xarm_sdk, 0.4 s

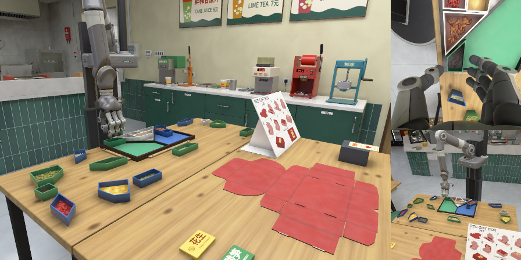R 427 -99 90, 4 2 -100, 95 32 5, 55, tips 0 -40 176, 30 38 178, 0 38 178, -30 38 178. Base. Camera 1636 -419 448, -79 54 -28, 56 83 2
arm.set_servo_cartesian([427.3, -98.8, 90.3, 177.3, -0.1, 108.8])
arm.set_gripper_position(306)
arm.move_thumb(0.0, -40.2, 175.9)
arm.move_index(30.3, 38.0, 178.0)
arm.move_middle(0.0, 38.0, 178.0)
arm.move_ring(-30.3, 38.1, 178.3)
base.move(0.0, 0.0, 0.0)

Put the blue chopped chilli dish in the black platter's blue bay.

arm.set_servo_cartesian([427.6, -98.9, 90.2, 177.3, -0.1, 108.8])
arm.set_gripper_position(310)
arm.move_thumb(0.0, -40.6, 175.9)
arm.move_index(30.3, 37.5, 178.0)
arm.move_middle(0.0, 37.7, 178.0)
arm.move_ring(-30.3, 37.9, 178.3)
base.move(22.3, 0.0, 0.0)
